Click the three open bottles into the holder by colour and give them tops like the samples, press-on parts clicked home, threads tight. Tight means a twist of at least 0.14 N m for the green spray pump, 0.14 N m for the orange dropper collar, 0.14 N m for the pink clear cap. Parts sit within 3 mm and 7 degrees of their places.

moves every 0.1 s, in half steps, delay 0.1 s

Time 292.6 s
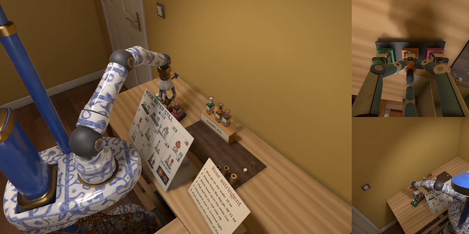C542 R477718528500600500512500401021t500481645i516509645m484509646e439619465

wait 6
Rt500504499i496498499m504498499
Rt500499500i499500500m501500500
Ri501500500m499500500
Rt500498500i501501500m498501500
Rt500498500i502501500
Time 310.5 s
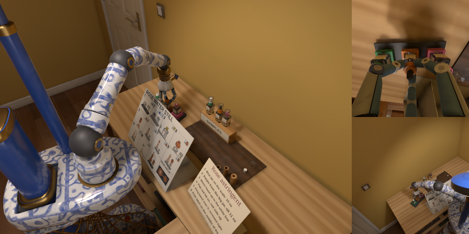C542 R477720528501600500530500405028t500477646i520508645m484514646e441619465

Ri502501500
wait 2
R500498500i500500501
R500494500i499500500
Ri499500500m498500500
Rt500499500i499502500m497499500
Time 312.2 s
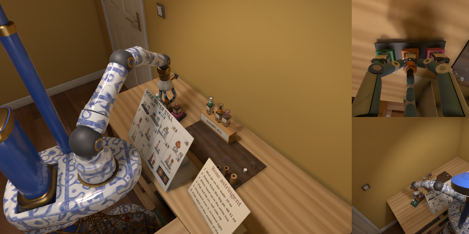C542 R477719528501600500530500405028t500479647i520511647m481511646e441619465

Rt500501500i495497500m504498500
Rt500502499i498499499m501499499
Rt500505498i495497498m505497498
Ri496498497
R500498500
R500496498
hold
R500494498
R500492500
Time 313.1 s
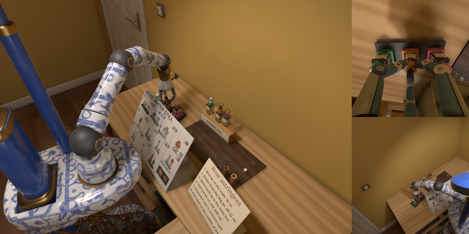C542 R477719528500600500530500405023t500481647i517510646m483510647e441618465

R500492500
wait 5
Ri497496499
hold
hold
Rt500502499i498499499m502499499
R500496498t500501500i500500499m500501500
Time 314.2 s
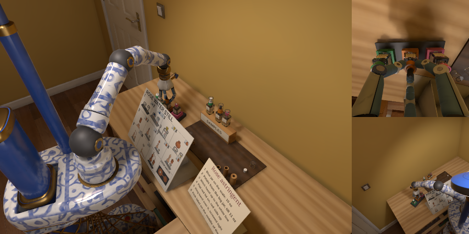C542 R477718528501600500530500405024t500481647i517510647m482510647e441618464

Rt500499500i501501500m499501500
Rt500498500i502501500m498501500
Rt500498500i502501500m498501500
Rt500497500i503502500m497501500
Rt500492499i507504500m494504500
Rt500493499i505503500m495503500
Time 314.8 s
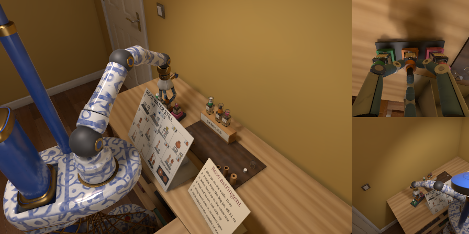C542 R477718528501600500530500405031t500477648i520512647m479511647e441618464

Rt500496499
hold
R500484500
R500456500
R502442496504492498500
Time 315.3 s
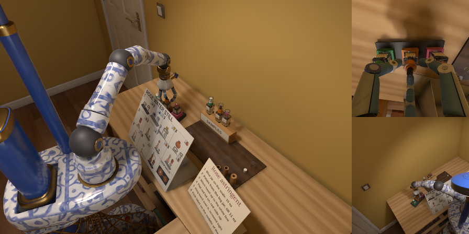C542 R477716528501600500530500405041t500472647i524514647m475514647e440616463

R508448488508474496500
R520466474512456490500
R531482459514444486500
R539492447514438482500
R549498439512434478500
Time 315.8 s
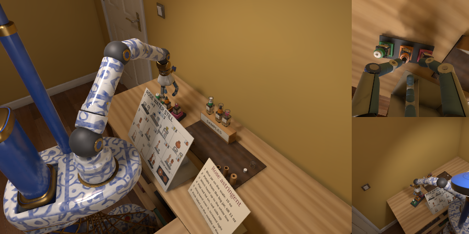C542 R482706522507599511560504420041t500472647i525514647m475514647e442602453

R553500433508434474500
R557500427504436472500
R559500423500436472500
R563502421497436470500
R567504421492436472500
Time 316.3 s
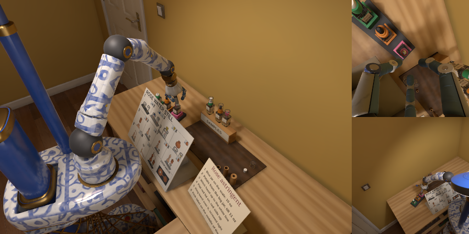C542 R497706504520595523594488467041t500472647i525514647m475514647e449592438

R569504419484436476500
R571506415480436478500
R573506413478436478500
R573506413476436478500
R573506415476436480500
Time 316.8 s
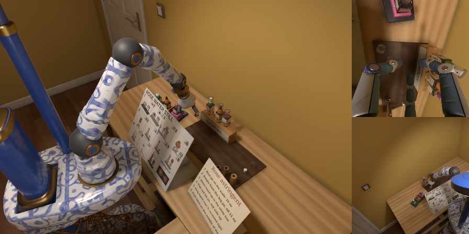C542 R515707482526594523591468526041t500472647i525514647m475514647e460591424

R573508413474436482500
R573510413474436482500
R571512413474436482500
R571512413474436484500
R571512415474436484500e545526431
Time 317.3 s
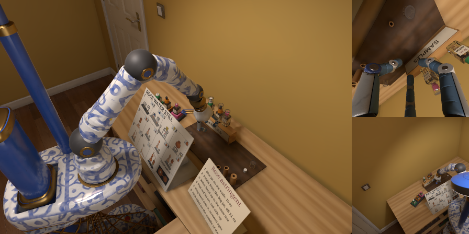C542 R534710460529594518554468578041t500472647i525514647m475514647e472595408

R571514417472436486500
R569516419472436492500
R567518419470436499500
R565522423472436504500
R563524427472436508500
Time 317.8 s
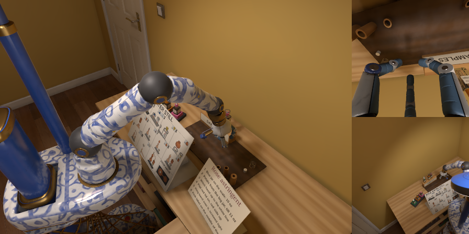C542 R552714438527596511499488599041t500472647i525514647m475514647e484607390

R561528431474436512500
R557530435478434514500
R551536443482434516500
R543542451484434518500
R533550465488442518500
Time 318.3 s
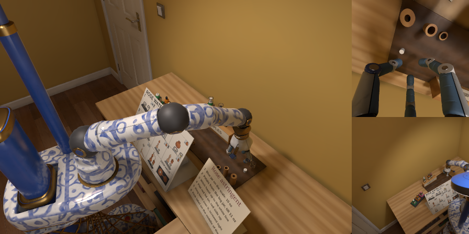C542 R566723421509600504444502583041t500472647i525514647m475514647e495630384

R522552480492458514500
R510540490496476506500
R504520496
hold
hold
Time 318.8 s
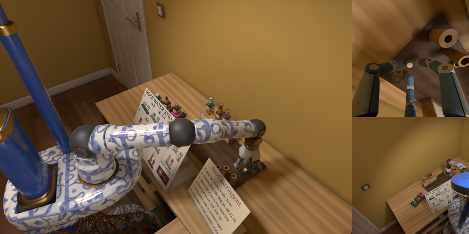C542 R570732417500600500424500564041t500472647i525514647m475514647e498642388

R500498502500500500500
hold
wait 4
R500510502t500505500i495497500m505497500
R502520504498500500500
R502524504t500505500m505497500
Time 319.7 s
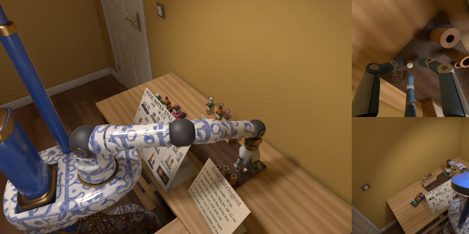C542 R570734417500600500424500565034t500475647i522513647m478513647e498644389

R502518502t500505500i495497500m506497500
R500512500t500505500i495497500m505497500
R500508500t500505500i495497500m506497499
Rt500505500i495497500m506497499
R500502500t500505500i495497500m505497500
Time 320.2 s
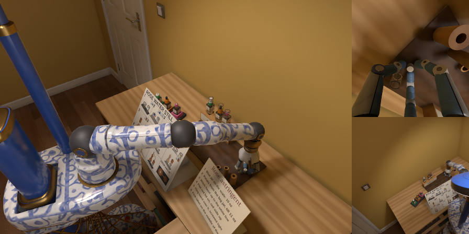C542 R570738418500600499424501564019t500482647i515509647m486508647e499646390

Rt500505500i495497500m504497500
Rt500505500i495497500m504497500
Rt500501500i498499499m502499499
Rt500506497i491495495m508495495
Rt500511493i485491489m515491490
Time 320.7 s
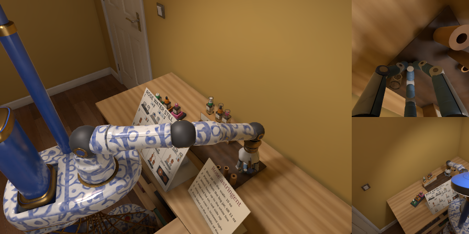C542 R570738418500600499424501564011t500486647i512507647m489506647e499646390

Rt500515491i481489487m519489487
hold
Rt500514493
Ri483489489
R498494500m518491489
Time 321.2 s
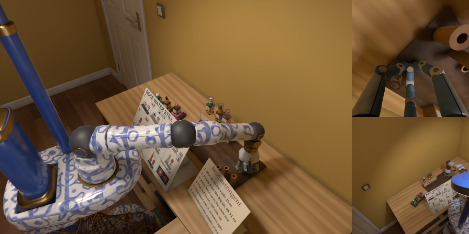C542 R570738418500600499424501565009t500487646i510506646m489505646e499646390

R494472504502496496500
R488446512502492490500
R469428533504484482500e475400462
R449424555506480476500e463384465
R433434571510478474500
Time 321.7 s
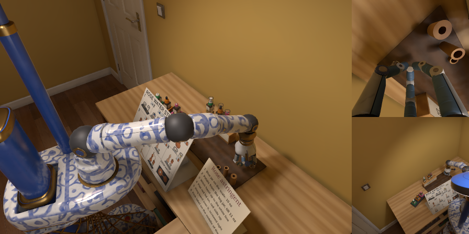C542 R564724424512599502418509557009t500487646i510506646m489506646e494627384

R425448581510478476500
R421458587510478480500
R419464589508478484500
R419468587508480488500
R421472587506480490500
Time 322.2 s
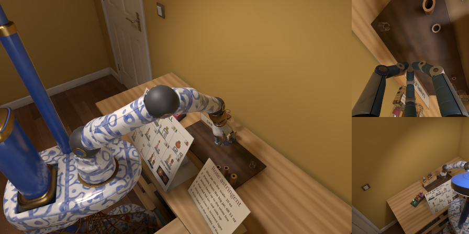C542 R545713447529595514412521542009t500487646i510506646m489506646e483605389

R421474589504480494500
R422476591502480500500e481478536
R421480589500480502500e487486534
R421482589500480502500
R420482591500482502500
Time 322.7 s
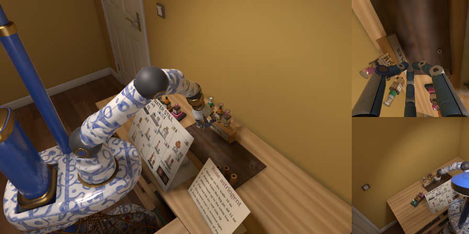C542 R524707470528594520406523526009t500487646i510506646m489506646e477598400

R422482591502482500500
R421486589502482500500
R422488591500480502500
R422488591500480502500
R420488591500480502500
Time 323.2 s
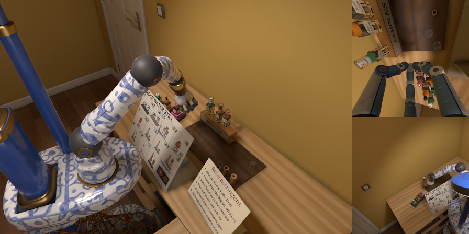C542 R503703494524594525403522509009t500487646i510506646m489506646e473597413

R420490591500480502500e495516552
R422492591498480502500e497524556
R422494591494480506500e499536564
R422494593488480508500e497546574
R422496595482480510500
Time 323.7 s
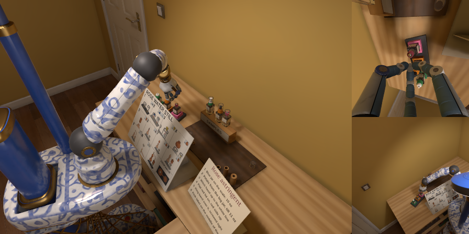C542 R482701518516596524402518491009t500487646i510506646m489506646e472605430

R422500593480478512500
R424506591476476514500
R429514583472476512500
R449528561476480510500
R473538534484486506500
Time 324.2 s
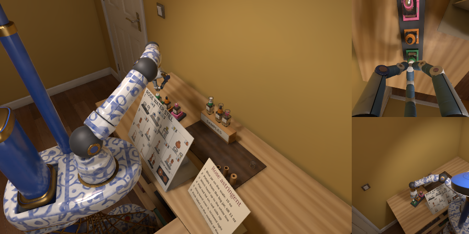C542 R463705539502600503405502469009t500487646i510506646m489506646e462625456

R494526512
R500510502498498500500
hold
hold
hold
hold
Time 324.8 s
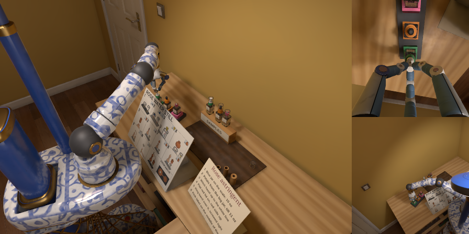C542 R462708540500600500406500466009t500487646i510506646m489506646e460630460

Rt500514492i484488489
hold
hold
R500512500
R500522500
R498520500
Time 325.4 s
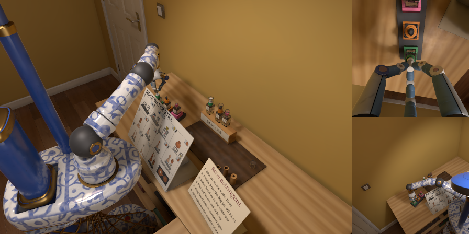C542 R462711540500600500406500466009t500487646i511506646m490506646e460631460

hold
hold
hold
R502508500t500523486i473484479m528485479
R502516500t500532476i462478463m538479462
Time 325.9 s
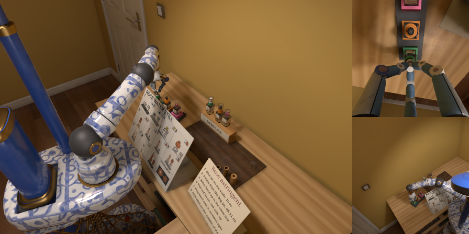C542 R462712540500600500406500466008t500487646i511506646m490506646e460632460

R500522500t500533475i462478461m538479461
R500526498i462477461m538478461
R500532498t500531477
R500536498i461478460
hold
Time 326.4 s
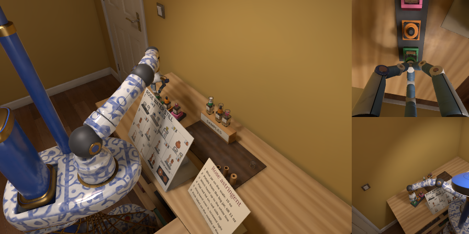C542 R462714540501600501406501466007t500489644i511506645m491507645e460633461

R500530498
hold
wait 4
R500514500t500526482i465480469m533479469
R500502500t500521487i471483477m528482477
R500500500t500516491i477487484m522486484
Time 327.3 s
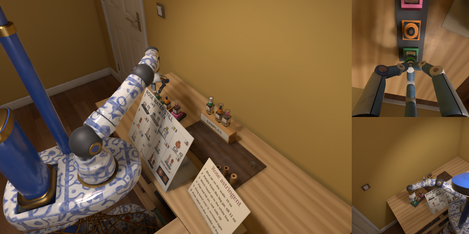C542 R462714540500600500406500466007t500488644i511506646m491506645e460633461

Rt500511495i483490490m515490491
R500498500t500509496i486492492m513492493
R500496500t500508497i488494494m511494494
R500496500t500507497i489495495m510495495
R502494500t500507497i490495495m508495495
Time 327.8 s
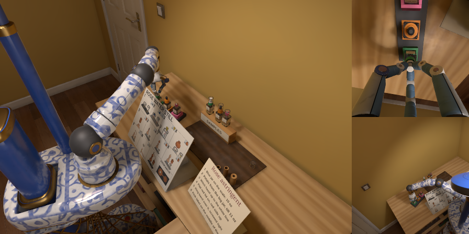C542 R462713540500600500406500466010t500486646i511506647m490506646e460632461

Rt500506497i491495495m508496496
Ri492495495m507496496
R500496500t500505498
Ri492496496
Ri493496496m506496496
hold
hold
Rm506496497
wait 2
Rt500502499i496498498m503498498
Rt500499500i500499500m500500499
Ri501500500m499500500
Rt500498500i501501500m499501500
Rt500498500i502501500m498501500
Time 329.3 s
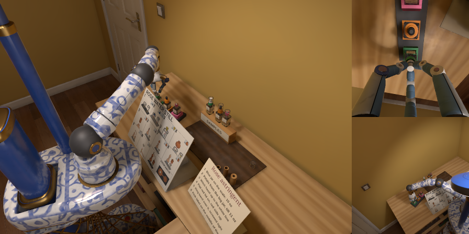C542 R462713540500600500406500466013t500485647i513507647m488507646e460632461

Rt500497500i502502500m497502500
Rt500492500i507504499m492504500
Rt500487500i511507499m488506500
Rt500486500i513507500m487507500
hold
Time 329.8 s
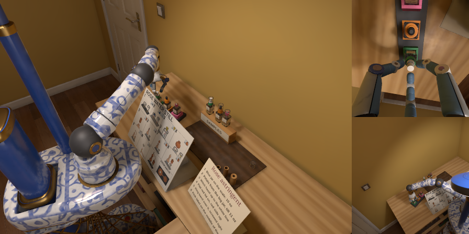C542 R462712540500600500406500466038t500472647i523513646m477513646e460632461

Ri505503500
hold
R502488496506500498500
R506466490514502496500e527458466
R517452470524506490500
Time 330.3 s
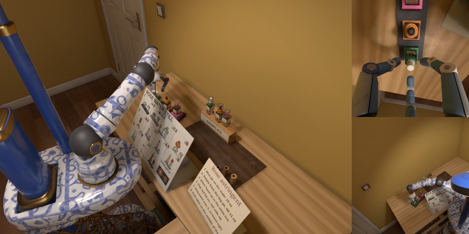C542 R463710540502600504406503466049t500468647i528516647m472516647e462628457

R531454445536508485500
R541460419540510483500
R546464405532510487500
R548470399518510492500
R552478401506510496500
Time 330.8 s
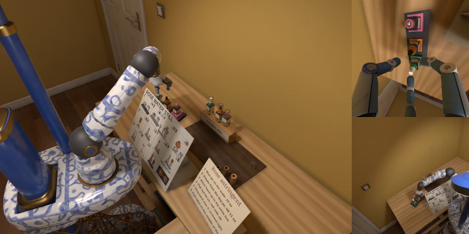C542 R474699521516594531405523479049t500468647i528516647m472516647e468601430

R556484401498510498500e503458420
R556494399496510498500e505470426
R556508401492512502500
R554526407484512508500
R553546417474510516500
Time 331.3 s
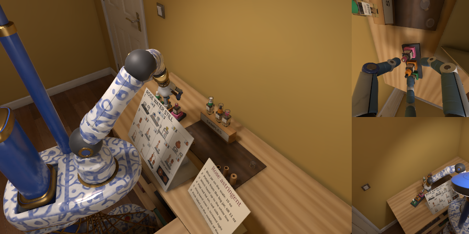C542 R488699495518595525403522487049t500468647i528516647m472516647e470594412

R545570429468510521500
R535588447470508522500
R521596468476506520500
R514592482482504514500
R506574492490504506500
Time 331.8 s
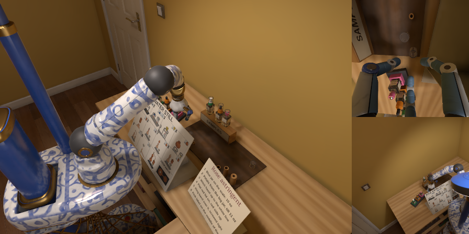C542 R496721482501600502400502491049t500468647i528516647m472516647e483611415

R502548496494502502500
R500522498498500500500
hold
hold
hold
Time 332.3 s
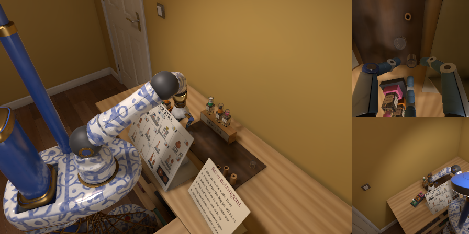C542 R496727482500600500400500491049t500468647i528516647m472516647e485615417

hold
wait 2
R500514498t500505500i496497500m504497500
R498528494
R498532496t500505500i496498500
R500526498t500505500i496498500m504498500
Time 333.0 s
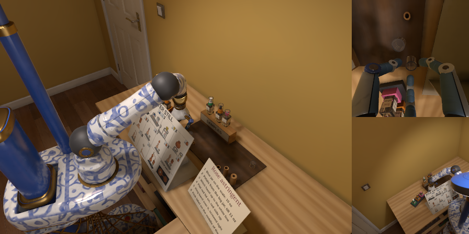C542 R496732481500600500400500491040t500472647i525514647m476514646e486617418

R500518500t500505500i496498500m504498500
R500512500t500505500i496498500m504498500
Rt500505500i496498500m504498500
Rt500505500i496498500m504498500
Rt500505500i496497500m504498500
